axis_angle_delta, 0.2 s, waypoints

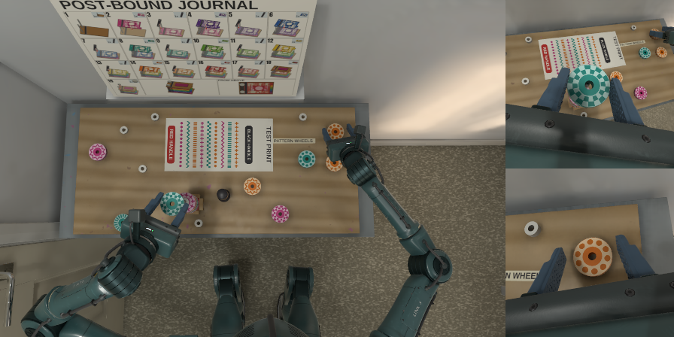R 676 -223 47, 71 12 -70, 17 -99 -1, 67. L 444 225 332, 65 -29 -70, -41 -91 0, 52. Base. Camera 411 47 1185, 13 -1 -99, -1 -100 1

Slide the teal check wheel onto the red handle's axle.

right position: 0.0 0.0 0.0
left position: 0.8 -0.4 -0.3; rotation: -0.18 -0.97 0.14 0.2; gripper: 4.2
